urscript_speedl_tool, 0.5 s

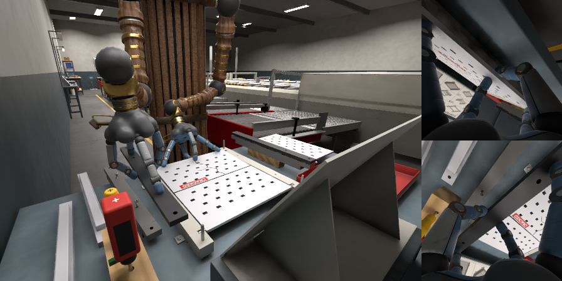R -195 269 506, 9 99 6, 82 -11 55, 34, tips 0 -26 178, 134 1 166, 0 27 178, -134 0 167. L -77 371 801, 40 70 -59, -40 71 58, 14, tips 0 23 178, 137 0 165, 0 -11 177, -139 0 163. Base. Camera 420, 0 33 94, 100 0 0

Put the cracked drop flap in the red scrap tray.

speedl(in_tool([0.000, 0.000, 0.000, 0.00, 0.00, 0.00]), a=5) # right
rq_move(231) # right
set_thumb([0.000, 0.000, 0.000]) # right
set_index([0.000, 0.000, 0.000]) # right
set_middle([0.000, 0.000, 0.000]) # right
set_ring([0.000, 0.000, 0.000]) # right
speedl(in_tool([-0.001, 0.023, -0.027, 0.00, 0.00, 0.00]), a=5) # left
rq_move(255) # left
set_thumb([0.000, -0.010, -0.007]) # left
set_index([-0.009, 0.001, 0.007]) # left
set_middle([0.000, 0.008, -0.004]) # left
set_ring([0.007, 0.000, 0.005]) # left
set_base([0.000, 0.000, 0.000])
